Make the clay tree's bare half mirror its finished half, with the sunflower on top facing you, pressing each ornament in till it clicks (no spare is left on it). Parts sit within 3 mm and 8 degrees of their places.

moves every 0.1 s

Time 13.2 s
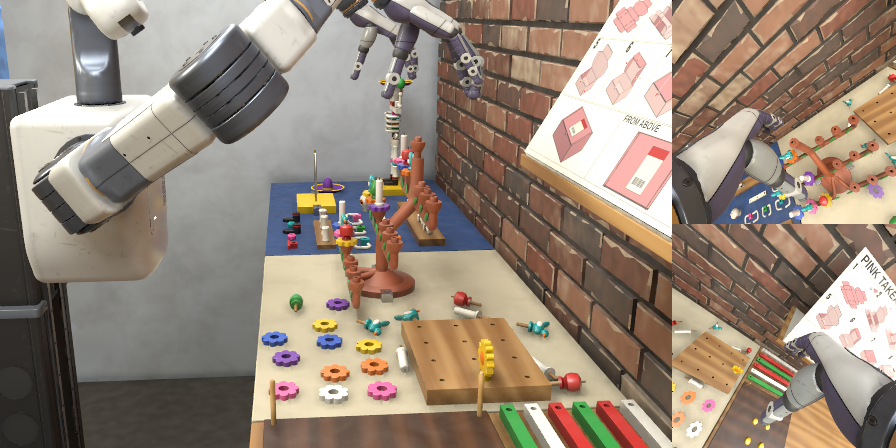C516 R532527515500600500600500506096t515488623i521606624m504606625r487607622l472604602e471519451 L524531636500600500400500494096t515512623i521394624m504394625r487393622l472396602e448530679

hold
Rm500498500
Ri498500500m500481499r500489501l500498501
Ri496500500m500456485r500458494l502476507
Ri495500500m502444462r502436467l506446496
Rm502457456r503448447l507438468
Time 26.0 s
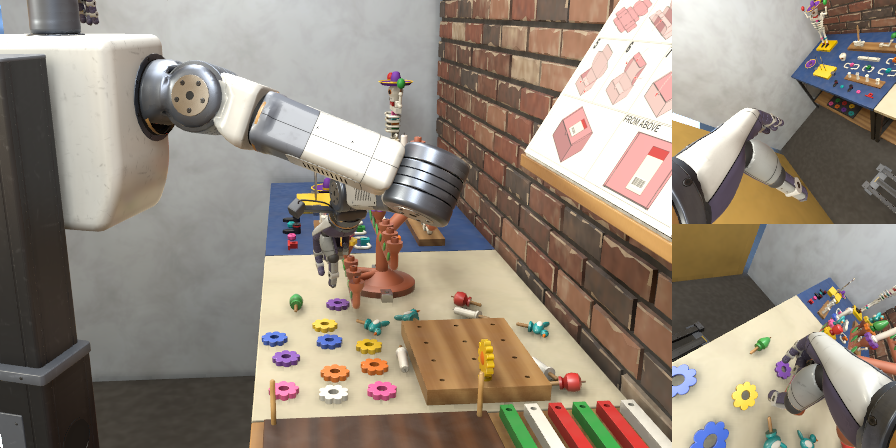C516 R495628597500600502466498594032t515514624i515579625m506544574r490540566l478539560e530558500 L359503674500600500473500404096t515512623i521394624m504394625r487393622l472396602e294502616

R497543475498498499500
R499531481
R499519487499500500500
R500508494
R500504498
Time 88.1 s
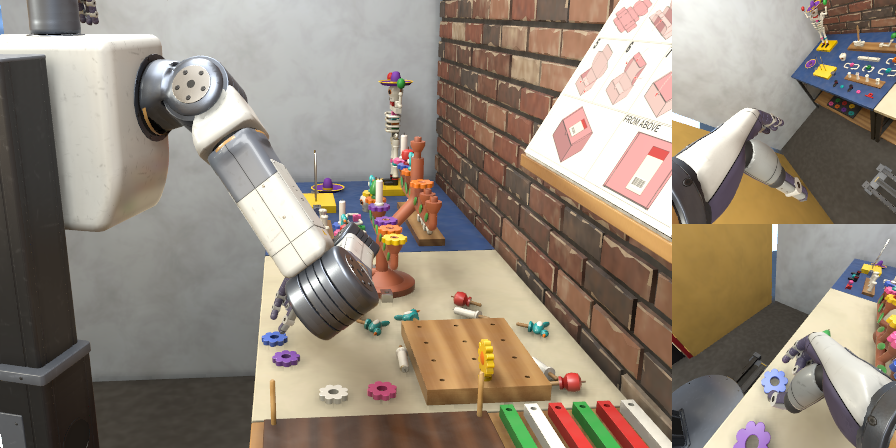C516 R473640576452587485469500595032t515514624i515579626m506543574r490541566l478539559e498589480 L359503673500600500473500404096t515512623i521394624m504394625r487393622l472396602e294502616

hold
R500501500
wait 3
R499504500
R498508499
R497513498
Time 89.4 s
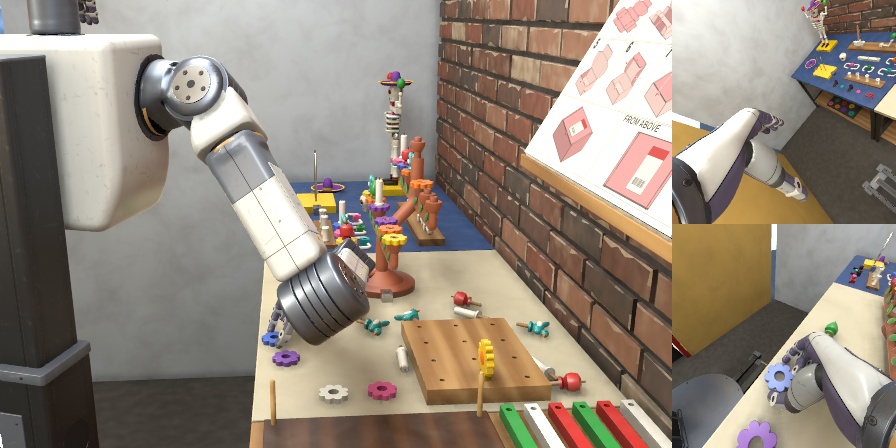C516 R471647575452587485470500596032t515514624i515579626m506543574r490541566l478539559e495591480 L359503673500600500473500404096t515512623i521394624m504394625r487393622l472396602e294502616

hold
R499502500t500505500i500495500
R499503499
hold
Rt499504500i500494500
Rt499504500
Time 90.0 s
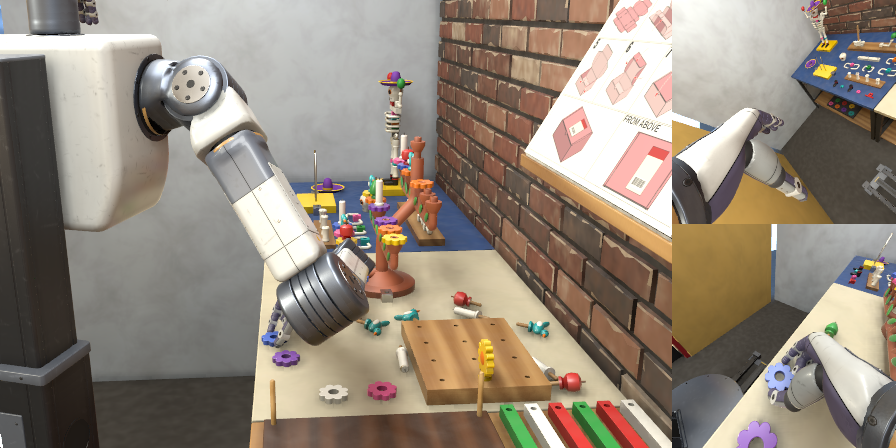C516 R471647575452587486470499596028t516517625i515576626m506543574r490541566l478539559e495591480 L359503673500600500473500404096t515512623i521394624m504394625r487393622l472396602e294502616

Rt499504500i500494500
Rt499505500i500493500
R500503499t499505500
R501500499t499501500i500492499
R502496500t499504499i500492498m500500499
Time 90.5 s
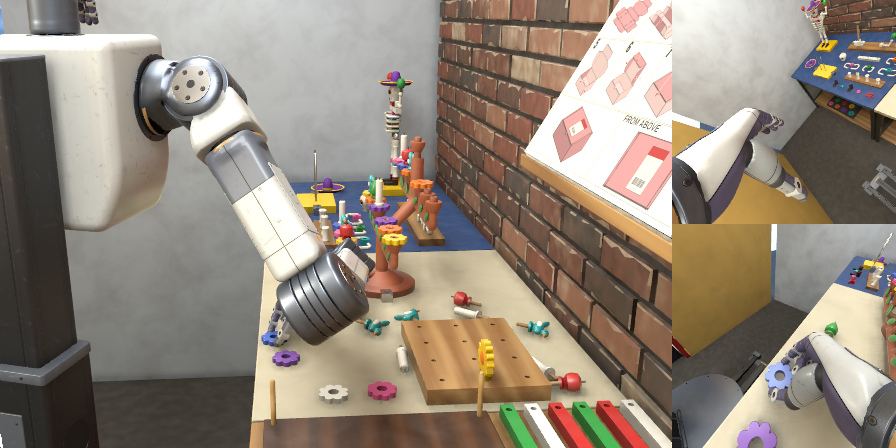C516 R471646575452587486470500596025t516519625i515573626m506543574r490541566l478539559e495591480 L359504674500600500473500404096t515512623i521394624m504394625r487393622l472396602e294502616

R506486503t500511498i501487497m500500497r500500498l500501498
R512474508t501515497i501488497r500500497l501500497
R521463514t501511498i501493499m500500497l501501497
R529456520m500500497r500500497l501501498
R535452524500501500500t501509499m500500497r500500497l501500498e526491522
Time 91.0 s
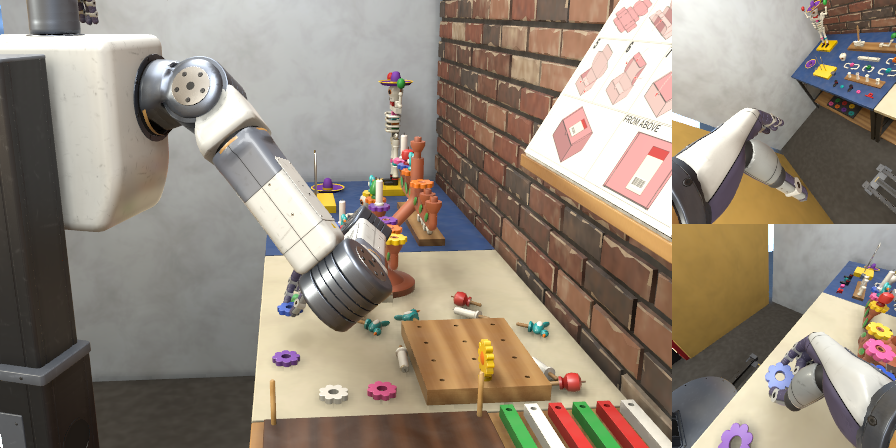C516 R480631581452587485470500596023t516520624i515573626m506543570r490541562l479540556e502588484 L359503673500600500473500404096t515512623i521394624m504394625r487393622l472396602e294502616

R539452525499504501500m500500497l500500498
R542453525499509501500i501491498m500500497r500500497l500500498
R544454524500514500500
R545455523500519500500m500500497r500501497l500501498
R545456522500523500500t501510498
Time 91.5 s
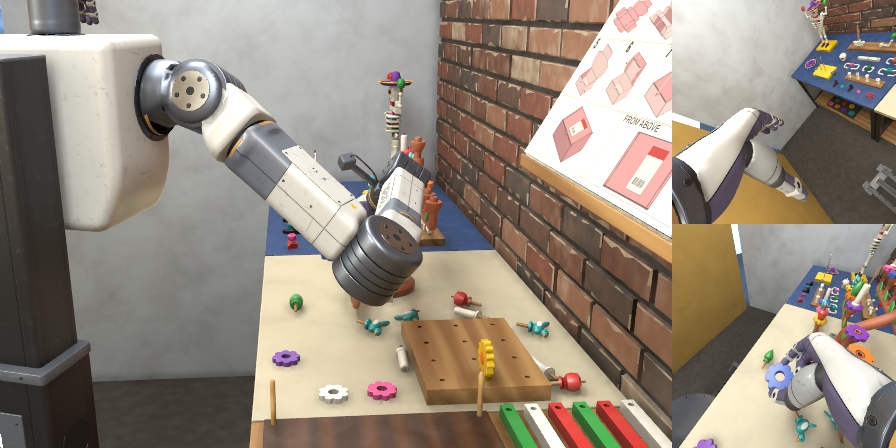C516 R501608593450586495491501600024t516519625i515572625m506543566r490541558l479541553e513582492 L359503674500600500473500404096t515512623i521394624m504394625r487393622l472396602e294502616

R545457522500525500500t500509499m500501498l500501498
R547458523500525499500m500501498r500501499
R547460524500523499500
R548461524500519499500r499501499
R549464525500513500500t501509498
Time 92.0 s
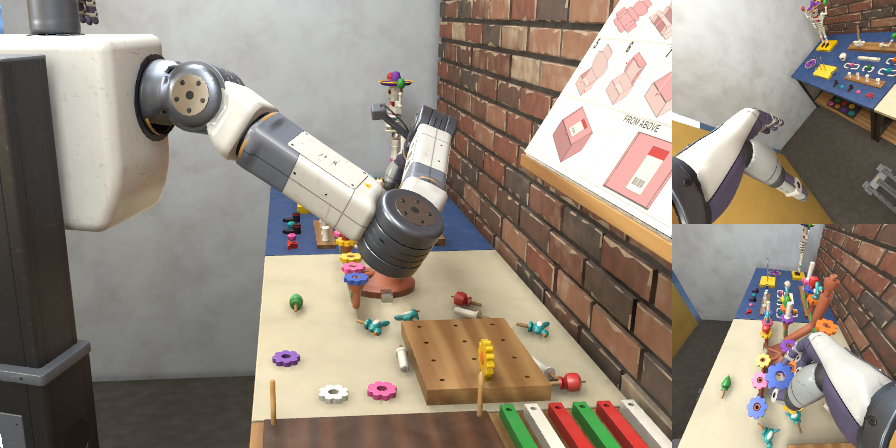C516 R524588605452587514528500596024t515519625i515572625m506544563r490542557l478541551e521574498 L359503673500600500473500404096t515512623i521394624m504394625r487393622l472396602e294502616

R551468526500508500500
R549477525
R544485523t501511498i500490498
R532493517t501513498i501488498
R520498511t501514497i501487497r500501499
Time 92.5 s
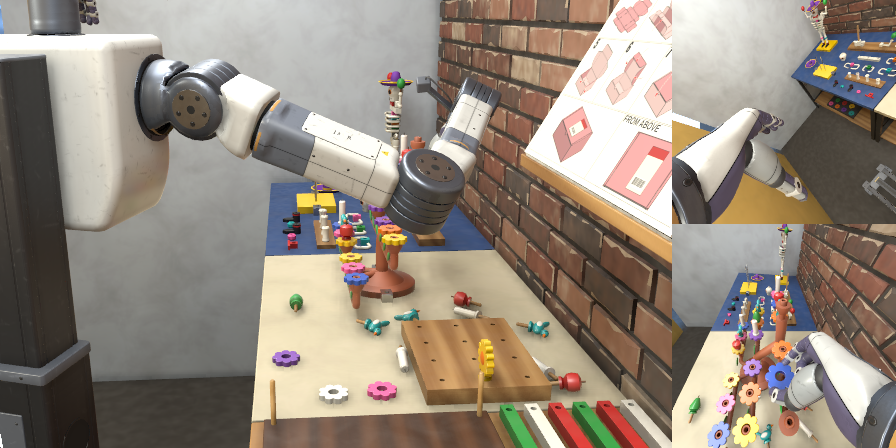C516 R544580615452586516532501595024t516519624i515572625m506544563r490542557l478541551e531563511 L359503674500600500473500404096t515512623i521394624m504394625r487393622l472396602e294502616

R510501505t501516497i502485497
R504501502t501510498i501490498m500501499l500501499
R501501501t501508499i501492499
hold
Rm500500501l501500501
Rr500500501
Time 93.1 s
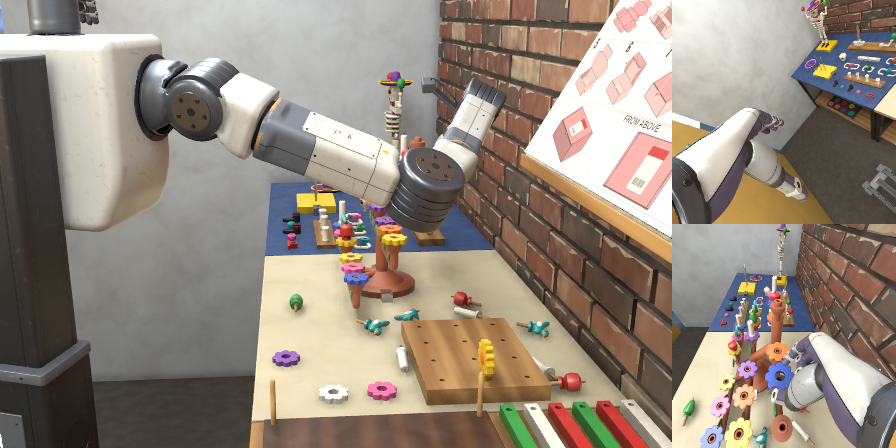C516 R547580616453587516532501595024t516520624i514573626m506545563r490543556l478542551e531563514 L359503674500600500473500404096t515512623i521394624m504394625r487393622l472396602e294502616

hold
hold
R500501500501500500500
R500503500501499500500
R500506500501498500500
R501508500501498500500
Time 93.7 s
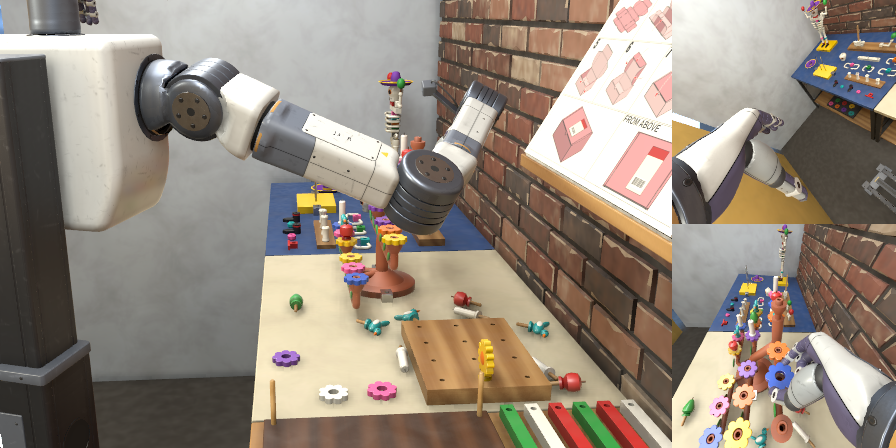C516 R547581616452586516531499595024t516520624i514573626m506545564r490543557l478542552e531563514 L359503673500600500473500404096t515512623i521394624m504394625r487393622l472396602e294502616

R501510500501498501500
R500511500501499501500
R500509500
R500507500
Rt499508499
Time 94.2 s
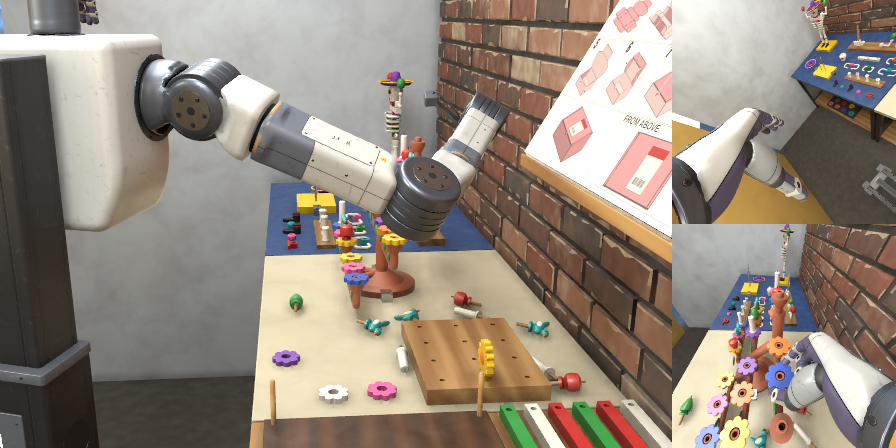C516 R547585616451586517530498595024t517520624i514573626m506545564r490543557l478542552e530566514 L359503673500600500473500404096t515512623i521394624m504394625r487393622l472396602e294502616

hold
Rt499510498i502489498
Rt499512498i502487498r500500499
Rt499514497i502486497m500500499l500500499
Rt500507499i501493499
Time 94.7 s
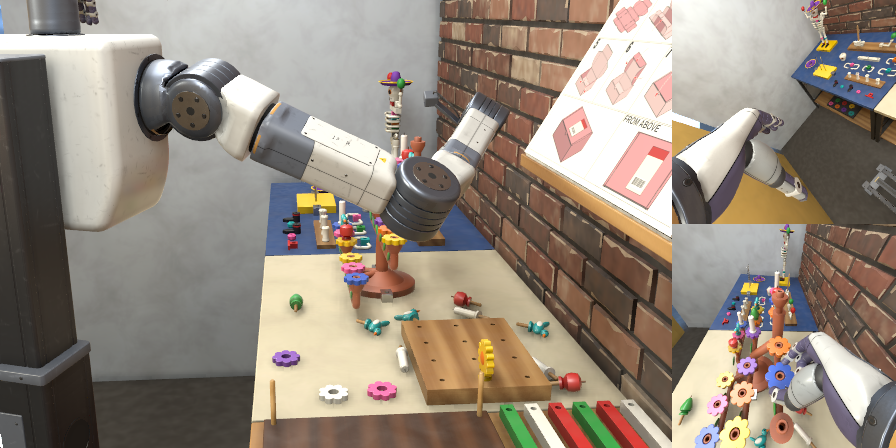C516 R547585616452586517530498595024t516520624i515572626m506545563r490543556l478542551e530566514 L359503673500600500473500404096t515512623i521394624m504394625r487393622l472396602e294502616

Rt500499500i499500500m500500501r500500501l500500501
R501499500t500497500i499502500m500500501r500500501l500500501
R502494499t500495500i500504500
R500487496t500494500i501507500m500499502r500500502l500500501
R495481491t500496500m500499505r500500503l501498504
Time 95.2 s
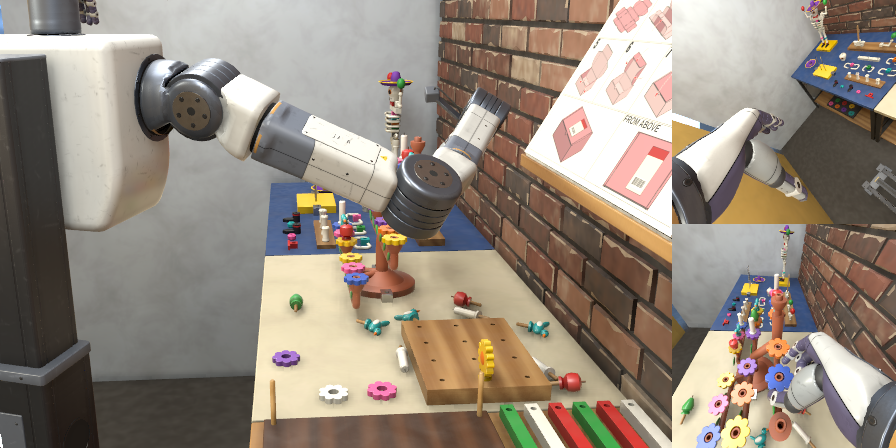C516 R547582615452586516530499595032t516514624i515578626m506545565r490543558l478542552e530565513 L360504674500600500473500404096t515512623i521394624m504394625r487393622l472396602e294502616

R487482480t499499500i500503500m500500506r500498506
R478489467m500500506r500499504l500499503
R473499456i500499500m500499505l501498503
R473509447m500499504r500500502l501499503
R478518442499499498500r500500502l501499503
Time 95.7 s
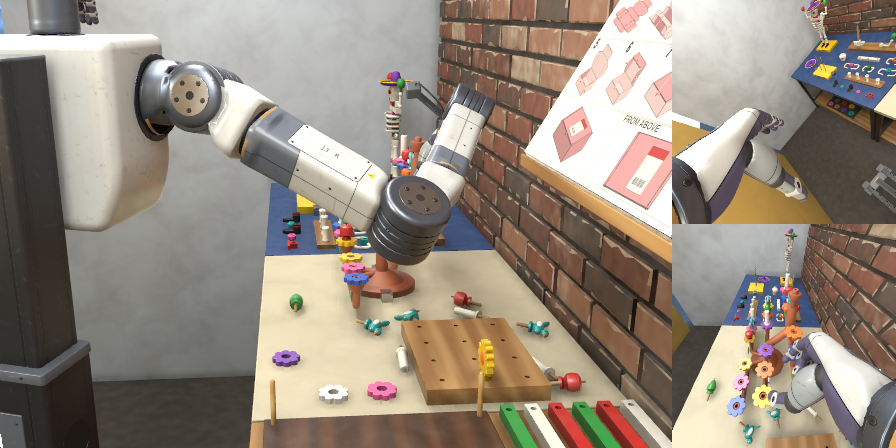C516 R536581597452586517530498595032t515514624i515580626m506543573r490541564l479539558e524570498 L359503673500600500473500404096t515512623i521394624m504394625r487393622l472396602e294502616

R482524440498497496500
R485527440497494492500m500500501r500499501
R487529441496491487500r500499501
R488532440495490485500
R489535441495491486500
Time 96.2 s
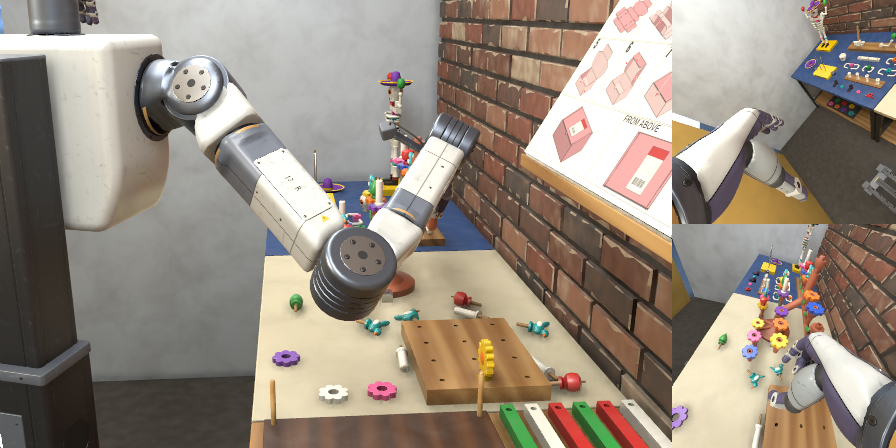C516 R529595567468594507519499598032t515514624i515579626m506543574r490540565l479539559e504582479 L359503674500600500473500404096t515512623i521394624m504394625r487393622l472396602e294502616

R491537443496493490500r500500501
R492538445
R492540446499498498500
R492542448
R492545450
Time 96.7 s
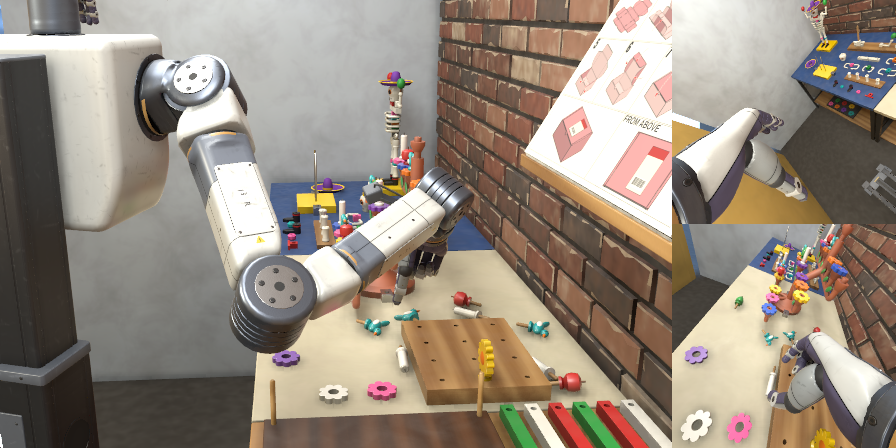C516 R525614541474597504515500599032t515514624i515579626m506543574r490540566l479539559e479587464 L359503673500600500473500404096t515512623i521394624m504394625r487393622l472396602e294502616

R490548455
R489550461
R488549469
R489541479
R492529488
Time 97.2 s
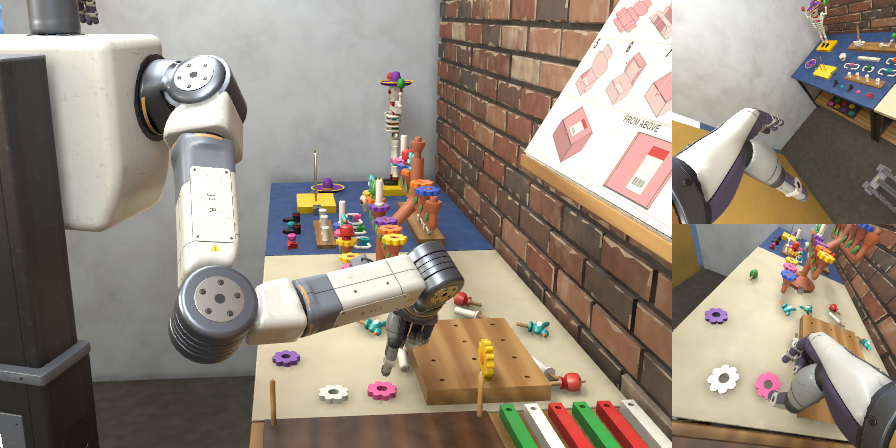C516 R520636525474596503515500599032t515514624i515579626m506543574r490540566l479539559e461588461 L359503673500600500473500404096t515512623i521394624m504394625r487393622l472396602e294502616

R495516495
R498508498
hold
R500501500
hold
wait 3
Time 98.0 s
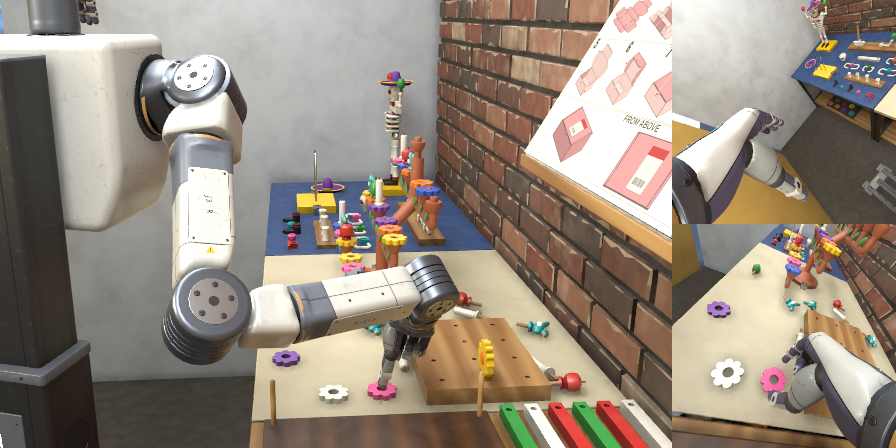C516 R519640524474597503514501599032t515514624i515579626m506543574r490540566l479539559e459589461 L359503674500600500473500404096t515512623i521394624m504394625r487393622l472396602e294502616

R500503500
R499508500499500500500
R498514501
R498516501499501500500
R498514501
